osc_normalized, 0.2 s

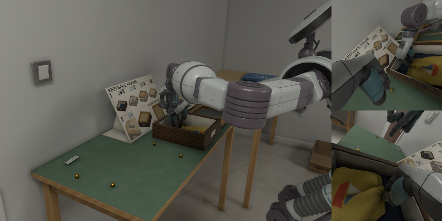R 680 233 35, -1 0 -100, 31 95 0, 0, tips 22 45 154, 25 64 155, 9 56 79. L 626 399 178, 1 0 -100, -91 42 -1, 0, tips 30 -54 100, 26 -59 153, 9 -55 93. Base. Camera -117 1373 637, 58 -74 -34, -78 -62 3

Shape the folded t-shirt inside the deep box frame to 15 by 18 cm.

[0.004, -0.008, 0.035, 0.000, 0.000, 0.000, 1.00, 0.000, 0.000, 0.000, 0.000, 0.000, 0.000, 0.000, 0.000, 0.000, 0.000, 0.000, 0.000, 0.000, 0.000, 0.000, 1.00, 0.000, 0.000, 0.000, 0.000, 0.000, 0.000, 0.000, 0.000, 0.000, 0.000, 0.000, 0.000]
